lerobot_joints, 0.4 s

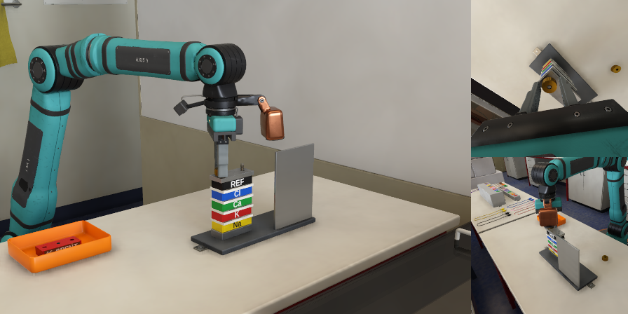R joints 9 15 75 0 90 -47, 802 -122 169, 0 0 -100, -61 79 0, 36. Camera 1418 -1216 521, -45 85 -25, 88 47 0
{"j1.pos": 9.3, "j2.pos": 15.1, "j3.pos": 74.9, "j4.pos": -0.1, "j5.pos": 89.8, "j6.pos": -46.8, "grip.pos": 33}

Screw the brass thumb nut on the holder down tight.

{"j1.pos": 9.4, "j2.pos": 15.3, "j3.pos": 74.6, "j4.pos": 0.2, "j5.pos": 90.2, "j6.pos": -107.2, "grip.pos": 33}
